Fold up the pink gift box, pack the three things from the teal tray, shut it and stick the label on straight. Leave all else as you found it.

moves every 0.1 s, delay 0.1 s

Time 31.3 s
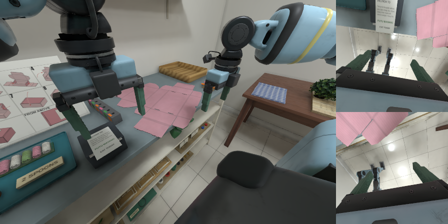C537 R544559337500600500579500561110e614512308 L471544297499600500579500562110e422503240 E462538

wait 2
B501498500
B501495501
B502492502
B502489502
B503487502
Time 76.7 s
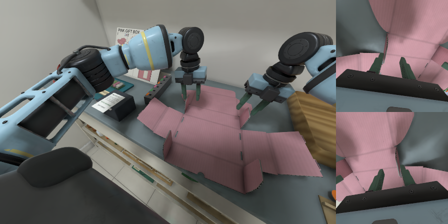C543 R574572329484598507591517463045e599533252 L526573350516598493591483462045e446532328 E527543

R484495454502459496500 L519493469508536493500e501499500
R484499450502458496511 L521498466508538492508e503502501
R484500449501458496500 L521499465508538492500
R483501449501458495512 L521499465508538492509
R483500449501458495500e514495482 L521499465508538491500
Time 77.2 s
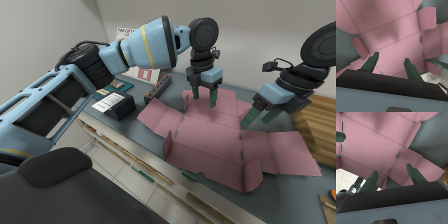C543 R566565304490599501594509534078e611533241 L536566333525597494546483413070e448531327 E527543

R483500450501458496510e513487480 L520500466508537491509
R485503455501459496500e510493485 L519503467508537492500
R487510461501463496500e508503490 L518507469508536493500
R491521474500477498500e506511494 L514516476506526494500e508506499
R495532487e505517496 L509525484503515496500e506516500
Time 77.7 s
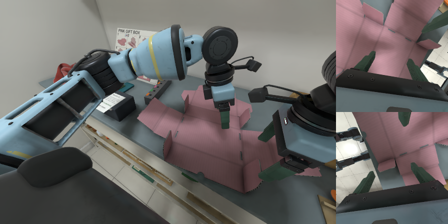C543 R558568279499600501545500589100e617531232 L547568315533594488475496403088e454536327 E527543

R497538495e504521498 L505535492501507498500e501524501
R499538498e503520498 L502542497500502500503e498524501
R500524499500500500500 L500539499
L500532500
L499526500
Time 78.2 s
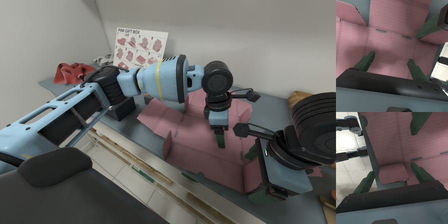C543 R557585276500600500539500592100e619540231 L550586310534593486462500408091e455546327 E527543

L499520500
L500514500
hold
hold
hold
hold
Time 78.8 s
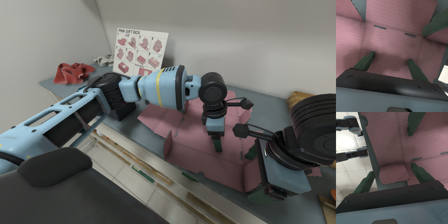C543 R557585276500600500539500592100e619540231 L550591311536592486462501408090e454549327 E527543

hold
R501501502
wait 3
R503500505
R505499509
R506493511
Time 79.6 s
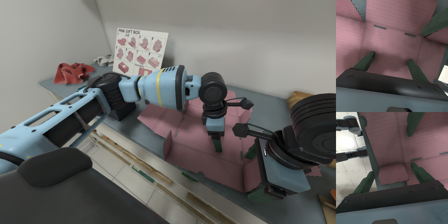C543 R557585277500600500539500592100e619540231 L550591311536592486462501408090e454549327 E527543

R506486512500500500497
R506481514
R508480517
R509482520501501500497
R511485523501501500491
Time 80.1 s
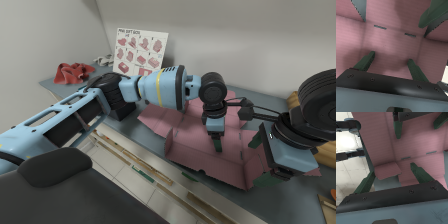C543 R560577283499600499538501592099e618537234 L550591311536592486462501407090e454550328 E527543

R512490525
R512495526501500499492
R512499526
R512503526501500499497e494496507
R512507526e494498507
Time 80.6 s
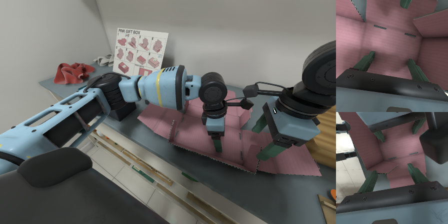C543 R565570294499600499539501592083e614534238 L550591311536592486462501408090e454549327 E527543

R511510524e494504508
R507511516
R504510507
hold
R501507501501500499500
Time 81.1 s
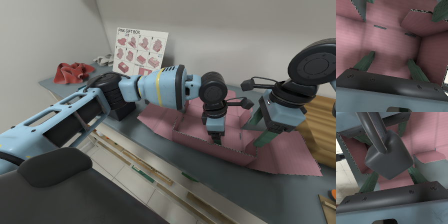C543 R569572303499600499539501592080e611534241 L550591311536592486462501408090e454549327 E527543

hold
hold
L497492501500501505500
L494469503501501510500e512472498
L495449504502501510500e516459496
L494447500502502510500
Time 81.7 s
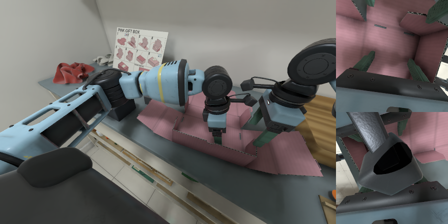C543 R569573303499600499539501592080e611534241 L548585311529595486461498408091e456544326 E527543

L490460488501501507500
L487477478501500505500
L488502478
L493524483
L497540491
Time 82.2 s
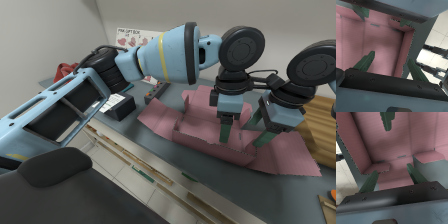C543 R569573303499600500539501592080e611534241 L543569304517598489460496408091e460533325 E527543

L499543498e495522503
L500538501e496517502
L501530502e497514501
L501524501
R501504501501500499512 L500520500
